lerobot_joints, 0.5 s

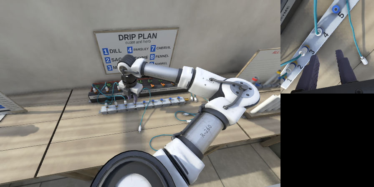R joints 67 103 -82 125 -78 90 -83, 634 -28 129, 4 -4 -100, -62 -78 1, 30. Torso joints 583. Base. Head -9 46. Camera 249 -12 575, 68 -11 -72, -15 -99 0
{"j1.pos": 67.0, "j2.pos": 102.6, "j3.pos": -81.9, "j4.pos": 124.9, "j5.pos": -78.4, "j6.pos": 90.2, "j7.pos": -82.8, "grip.pos": 28, "t1.pos": 582.7, "forward.pos": 0.0, "left.pos": 0.0, "turn_left.pos": 0.0, "pan.pos": -8.9, "tilt.pos": 46.4}

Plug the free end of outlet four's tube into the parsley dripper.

{"j1.pos": 62.1, "j2.pos": 103.5, "j3.pos": -89.1, "j4.pos": 107.1, "j5.pos": -48.4, "j6.pos": 104.8, "j7.pos": -119.5, "grip.pos": 28, "t1.pos": 583.0, "forward.pos": 0.0, "left.pos": -0.2, "turn_left.pos": 0.0, "pan.pos": -8.9, "tilt.pos": 46.4}
